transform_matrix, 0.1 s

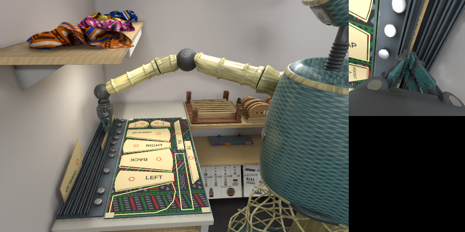R 1002 -187 832, 1 0 -100, 95 31 1, 2. Base. Camera 374 756 1490, 21 -86 -47, -97 -24 1
matrix: -0.311 0.950 0.009 1.002 0.950 0.311 -0.002 -0.187 -0.005 0.008 -1.000 0.832; gripper: 0.002
base: 0.000 0.000 0.000

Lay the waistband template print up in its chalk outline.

matrix: -0.303 0.953 0.001 1.000 0.953 0.303 -0.005 -0.187 -0.005 -0.001 -1.000 0.849; gripper: 0.000
